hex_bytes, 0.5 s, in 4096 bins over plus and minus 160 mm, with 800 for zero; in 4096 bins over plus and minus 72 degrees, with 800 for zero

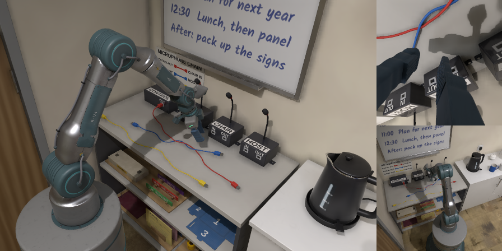R 82 819 1119, 35 90 26, 3 -29 96, 32. Base. Camera 1663, 2 57 82, 100 -3 0

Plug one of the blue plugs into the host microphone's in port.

5F35DF95583E79C888A44800800800
